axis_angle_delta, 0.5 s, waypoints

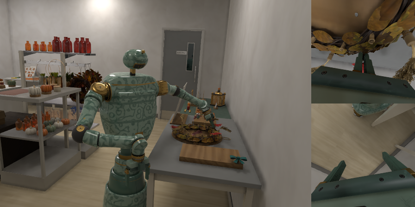R 433 -194 29, 0 0 -100, 0 100 0, 110. L 129 800 74, 41 30 -86, -58 81 1, 6. Base. Camera 1323 -789 683, -77 60 -22, 61 79 4

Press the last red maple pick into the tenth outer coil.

right position: 0.0 0.0 0.0
left position: 0.1 -0.1 0.3; rotation: -0.81 0.47 -0.35 1.0; gripper: 0.5
base: 0.0 0.0 0.0
